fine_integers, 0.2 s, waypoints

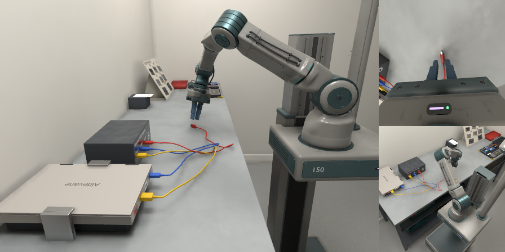R -287 -433 52, 18 -21 -96, -61 75 -27, 18. Base. Camera 841 -433 398, -94 -2 -33, -1 100 -3
-28655,-43269,5177,-10107,28447,-3954,1846,0,0,0

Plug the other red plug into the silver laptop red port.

-28858,-43072,3577,-10379,27920,-4999,1846,10,0,-3
